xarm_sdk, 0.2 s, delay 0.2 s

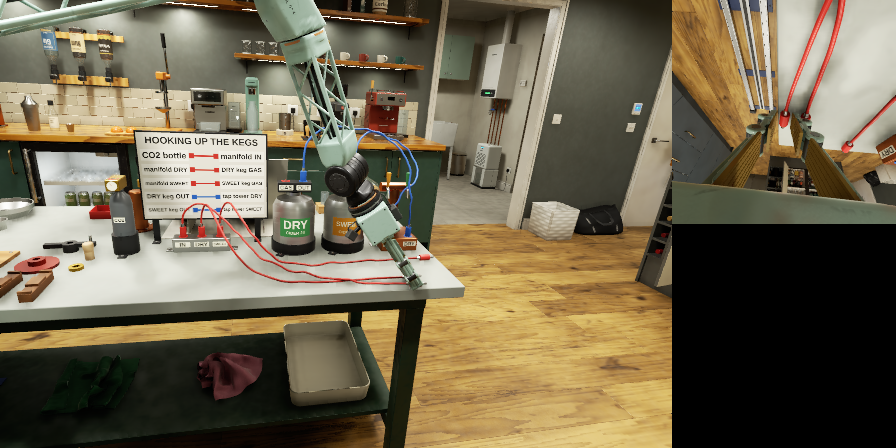R 1004 306 29, 57 -4 -82, 7 100 0, 28. Camera 613 -580 497, 18 93 -33, 98 -18 5
arm.set_servo_cartesian([1004.0, 305.7, 29.1, -180.0, 35.0, 175.8])
arm.set_gripper_position(137)

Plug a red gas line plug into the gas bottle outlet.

arm.set_servo_cartesian([1004.4, 305.7, 29.4, -179.9, 34.9, 175.8])
arm.set_gripper_position(2)
